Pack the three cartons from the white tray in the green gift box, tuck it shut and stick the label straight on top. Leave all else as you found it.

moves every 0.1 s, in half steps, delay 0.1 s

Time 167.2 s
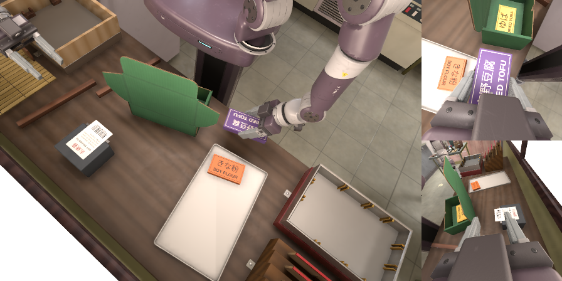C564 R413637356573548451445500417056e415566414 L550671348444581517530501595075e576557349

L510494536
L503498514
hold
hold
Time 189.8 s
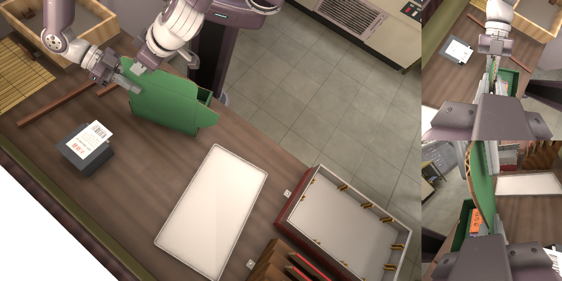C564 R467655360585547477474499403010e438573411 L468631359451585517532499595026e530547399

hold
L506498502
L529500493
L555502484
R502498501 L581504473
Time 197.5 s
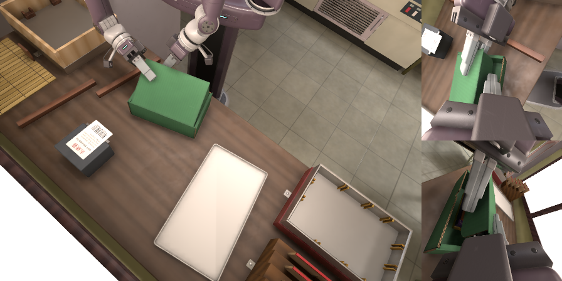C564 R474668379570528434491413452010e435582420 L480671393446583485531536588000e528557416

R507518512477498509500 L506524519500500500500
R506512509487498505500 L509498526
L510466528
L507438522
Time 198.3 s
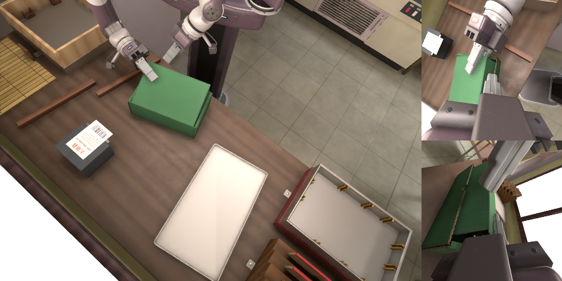C564 R475671381568521430496406467010e434590421 L483663398446582485531537588000e533550422

L501498438
L502516448
L502530465
L503532485
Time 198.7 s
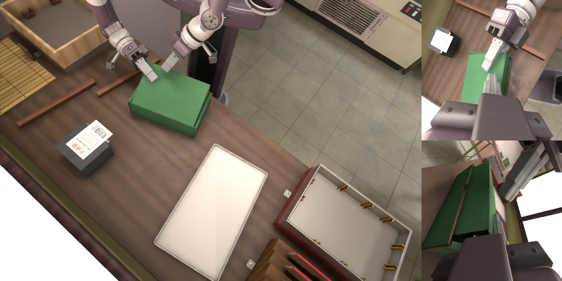C564 R475671381568522430496406466010e434590421 L483662386446583486531536588000e532550413

L502526497
L502514501
hold
hold
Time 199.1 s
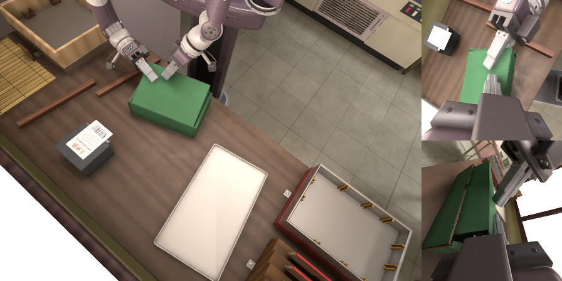C564 R475672381568522430496406467010e434590421 L483667384445582485531536588000e531554410

R502490501500496500514
R503486499500498500528
R501486498
R498488499
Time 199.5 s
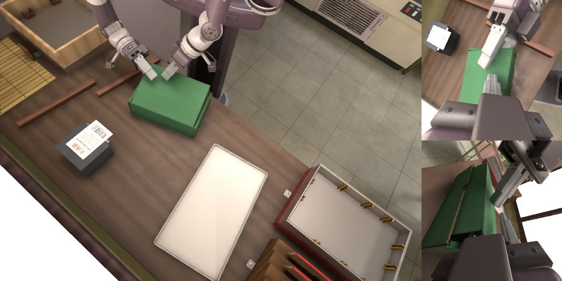C564 R475670381569522431496406467038e434589421 L483668384445583485531536588000e530555410

R482490505500498500500
R468494512
R457498517
R452498518
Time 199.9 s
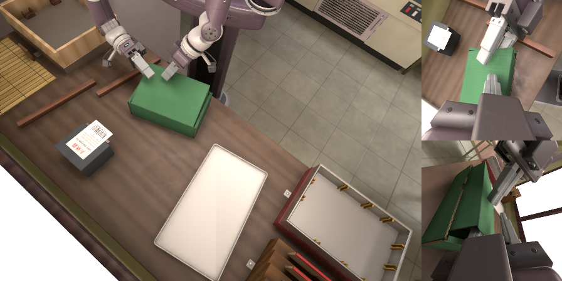C564 R471669382569522431497406467038e431588423 L482668383445582485531536588000e530555410

R452498518
R453498519
R459498518
R464498514 L503502502
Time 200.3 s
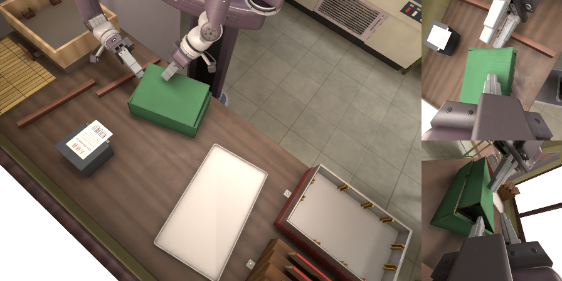C564 R461669386569522431497406467038e423588429 L482668383445582485531536588000e530555410

R480498508 L503514507
R495498504 L503528509500502500500
L502536508
L503536507
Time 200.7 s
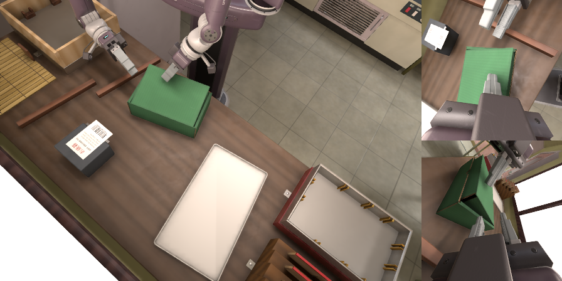C564 R456669387569522431497406467038e420588432 L483671384445582485531537588000e529557409

L503530507
L504526505
L502520504
L502514504
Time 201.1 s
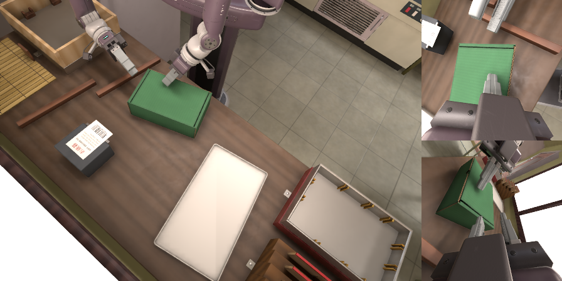C564 R456669387569522431497406467038e420588432 L483678385445582485532537587000e527563407

L502508504
hold
hold
L503490502
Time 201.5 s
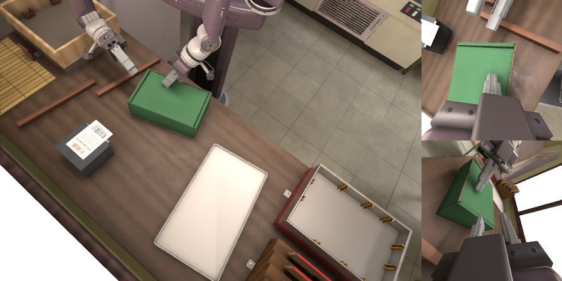C564 R456669387569522431497406467038e420588432 L483679385445582485532537587000e527564407

R499500497502502501500 L506474502503500499500
R489500478507510500500 L516472494508500498500
R478502454514522497500 L530480484516500499500
R465506427522534496500 L548486469524502500500
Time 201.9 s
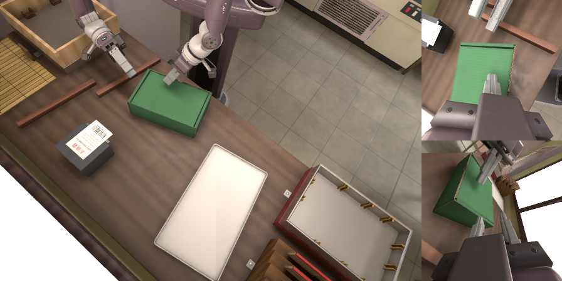C564 R454669384566524429495407464038e421587431 L485675384446583488532533589000e529561407

R454510408528542495500 L560484461533502501500
R448512402531546494500 L569482460537502499500
R446512402532548495500 L566484463536502498500
R445510407531548497500 L555486472528500498500
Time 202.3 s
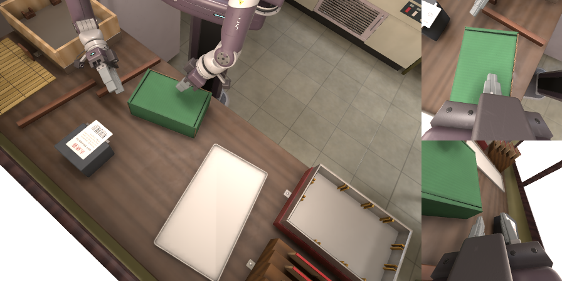C564 R444672365545537419478416450038e426584424 L497671376446584509533511594000e536557393

R447508411529546496500 L540490481520500499500
R456506426525540495500 L521494490510500500500
R466504443519530496500
R481502470510518500500
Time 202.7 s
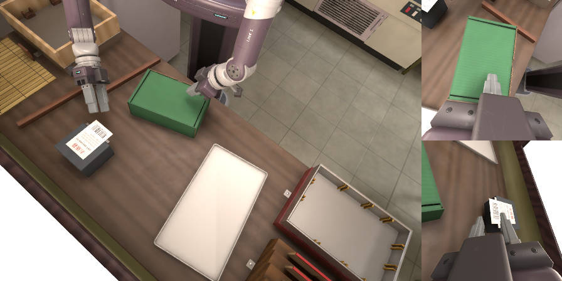C564 R435674348524551417461427444038e434580417 L504670372446582519533499594000e543558386

hold
hold
hold
R505508486
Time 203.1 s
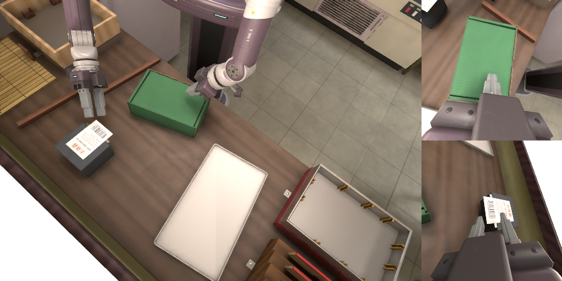C564 R432674344518555418456430444038e436579416 L504670372447582519533499594000e543558386

R508518471
R509524462
R509520462500502500500 L502498501
R508504474
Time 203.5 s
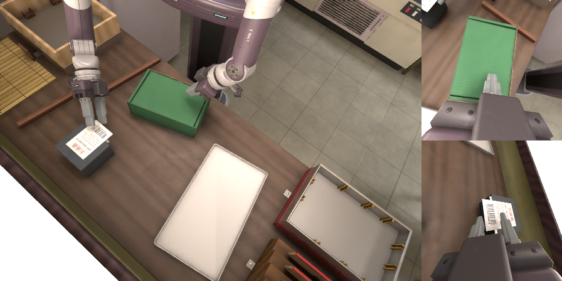C564 R433679338518555418456430444038e437584413 L504670372447582519533499594000e543558386

R508488488499502502492
R505478496
R502474497
R504486501500500500470
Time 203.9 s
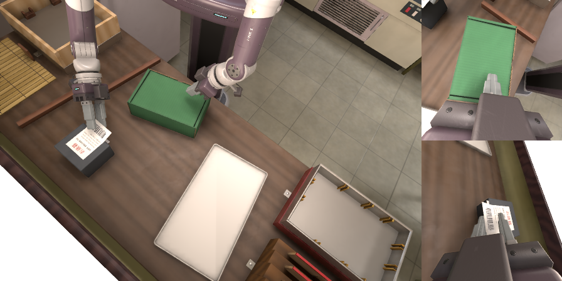C564 R434677336516554418456430445030e439584411 L504670372446582519533499594000e543558386

hold
R502496501
hold
hold
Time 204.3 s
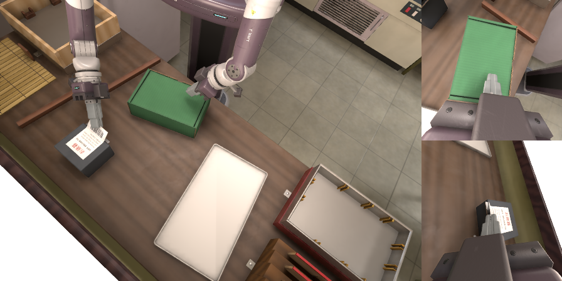C564 R435675335516555418456430444000e440582412 L504670372446582519533499594000e543558386

hold
R508476506
R517452511
R525434520
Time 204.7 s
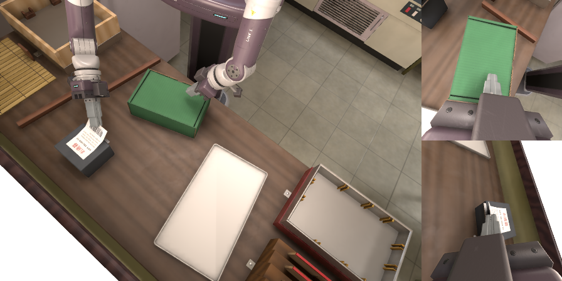C564 R435672336516555418456430444000e440580412 L503670372447582519533499594000e543558386

R532422524500498500500
R545428533500494500500
R560442543501490498500
R573466552501486498500
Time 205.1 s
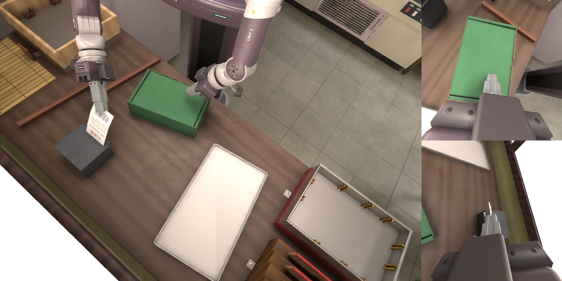C564 R442659340517555418457429444000e445566418 L504670372446582519533499594000e543558386

R583486559500484500500
R591494565500482500500
R592498568500480500500e531482511 L500498500
R592500568500480500500e530486509 L499498487
